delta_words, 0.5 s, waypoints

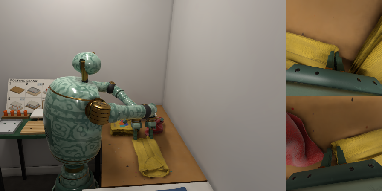R 114 862 1490, 6 97 -22, 23 -23 -95, 17. L 0 859 1450, 4 98 -19, -21 20 96, 4. Base. Camera 878, 2 34 94, 100 -7 0

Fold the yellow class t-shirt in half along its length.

R right 2 down 2 near 8 tipnear 1 close 12 L right 0 open 1 B500500500
